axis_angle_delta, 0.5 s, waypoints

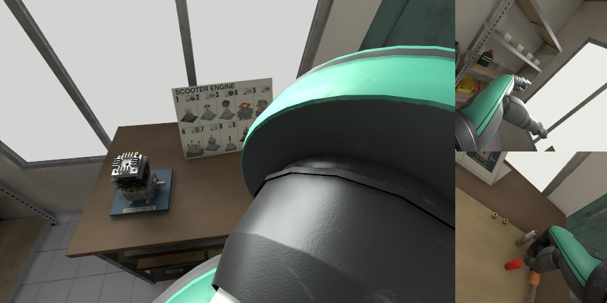R -12 -720 36, 0 -2 -100, 66 -75 1, 0, tips 15 36 124, 16 56 125, 7 44 69, -10 40 61, -21 39 56. L 402 387 520, 63 -77 -9, -78 -61 -14, 96, tips 15 12 123, 21 -106 124, 4 -106 125, -13 -107 122, -28 -104 102. Base. Head -54 48. Camera 47 -64 643, 39 -55 -74, -81 -58 0

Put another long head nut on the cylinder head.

right position: -0.1 0.0 6.4; rotation: 0.88 -0.39 -0.27 0.1; thumb: 0.2 1.2 -0.4; index: 0.2 -1.1 -0.4; middle: 0.0 0.0 -0.5; ring: 0.0 0.1 -0.4; little: 0.0 0.1 -0.3
left position: 0.0 0.0 0.0; rotation: 0.21 0.49 0.85 0.2
base: 0.0 0.0 0.0
